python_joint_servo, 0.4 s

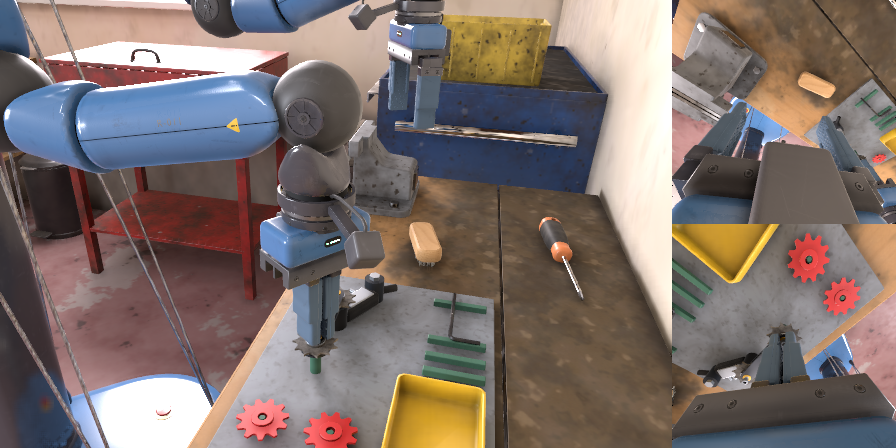R joints 12 5 95 0 -100 -143, 460 -299 867, 0 0 -100, -76 -65 1, 7. L joints -19 31 83 0 -113 35, 575 47 1002, 0 0 -100, 29 -96 0, 94. Torso joints 764. Base. Camera 491 -740 1202, -3 90 -45, 100 4 2
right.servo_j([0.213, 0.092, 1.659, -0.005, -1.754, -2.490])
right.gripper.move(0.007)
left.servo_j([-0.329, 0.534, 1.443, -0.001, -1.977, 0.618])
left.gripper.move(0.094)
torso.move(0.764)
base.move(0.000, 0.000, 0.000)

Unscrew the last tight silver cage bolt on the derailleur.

right.servo_j([0.212, 0.088, 1.666, -0.006, -1.754, -2.906])
right.gripper.move(0.022)
